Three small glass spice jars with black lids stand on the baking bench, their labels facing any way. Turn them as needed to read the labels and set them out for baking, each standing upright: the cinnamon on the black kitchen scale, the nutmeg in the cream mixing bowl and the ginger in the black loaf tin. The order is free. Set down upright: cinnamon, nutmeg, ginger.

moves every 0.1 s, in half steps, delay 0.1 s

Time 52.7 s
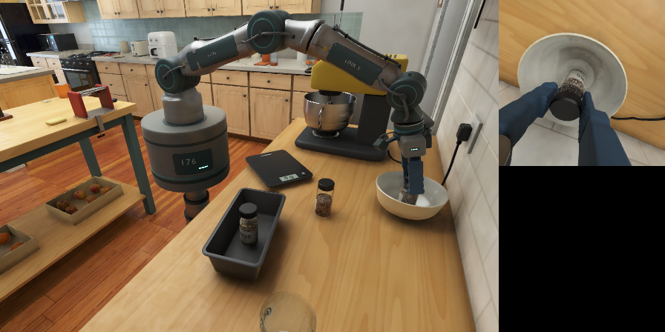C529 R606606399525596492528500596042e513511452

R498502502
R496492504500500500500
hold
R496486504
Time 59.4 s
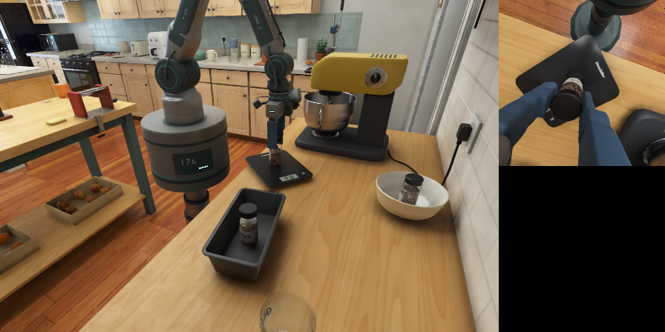C529 R521602462500600500543500590042e476456484

R498510502
hold
hold
R496512500502500500516
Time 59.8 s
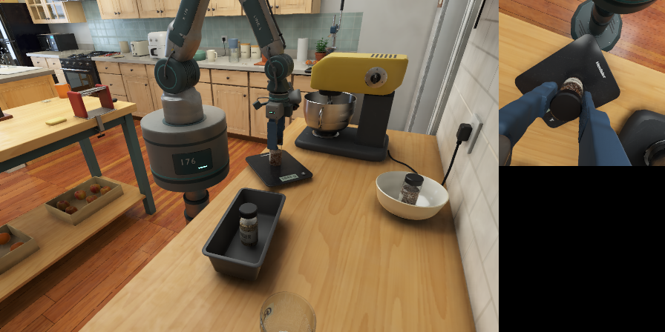C529 R521602462500600499543501590042e476456484

hold
hold
R498500502
R496486506498498498500
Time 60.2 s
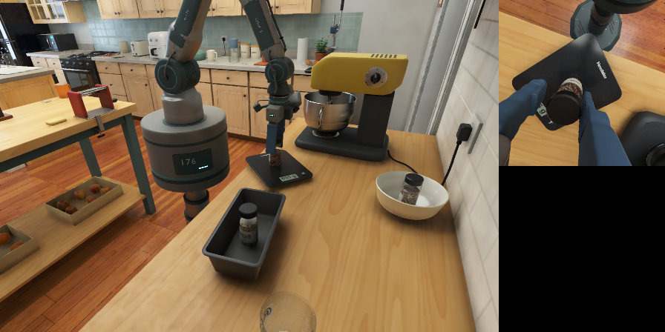C529 R521604462499600500543500590058e478457483

R499470508
R501448508
R500428504500498500500
R498412502
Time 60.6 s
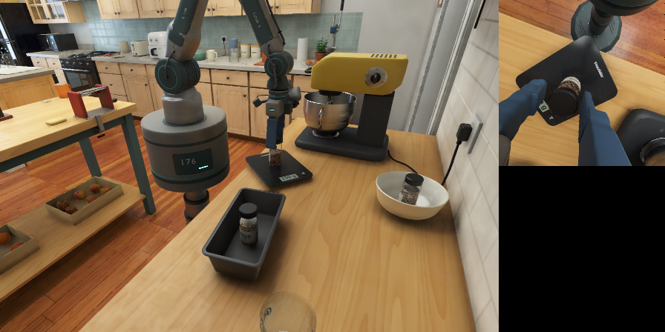C529 R521598463500600499543500590058e473454486

R496402502
R498398502500500500532
R498402502
R498416502
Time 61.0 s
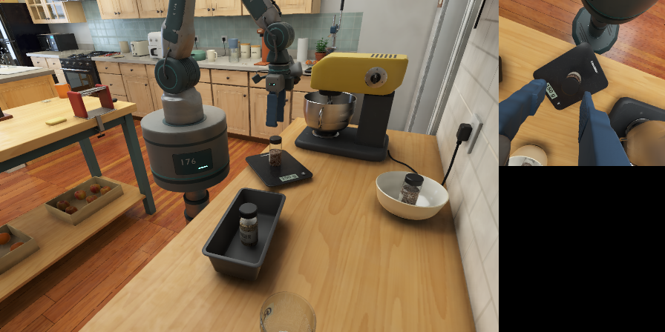C529 R521578463501600499542500591058e458448493

R496436502
R498458502
R498480500
hold
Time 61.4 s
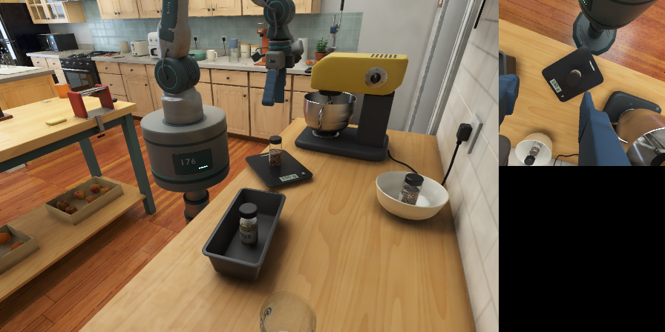C529 R521564463500600499542500591090e449446496

hold
hold
hold
hold
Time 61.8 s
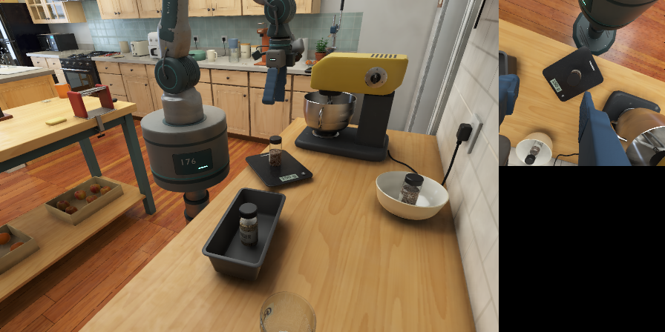C529 R521564463500600500542500591090e449446496

hold
hold
hold
hold
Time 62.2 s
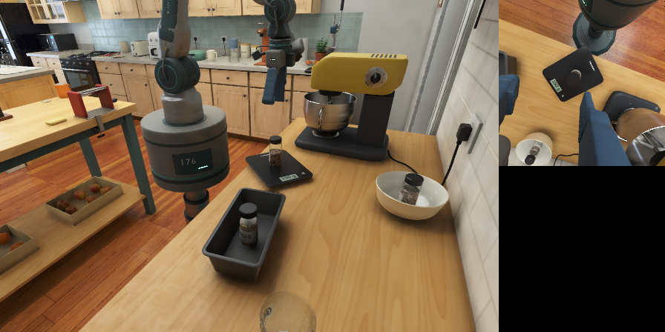C529 R521564463500600500542500591090e449446496

hold
hold
hold
hold
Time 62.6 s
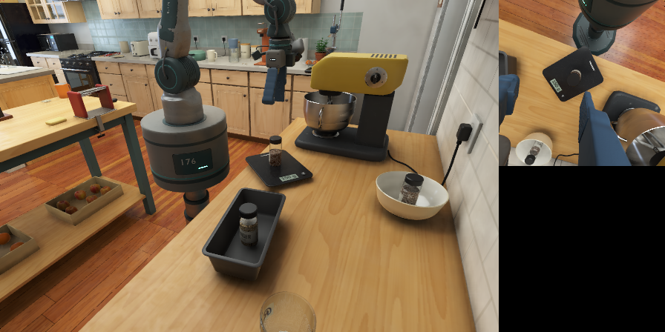C529 R521564463500600500542500591090e449446496

done
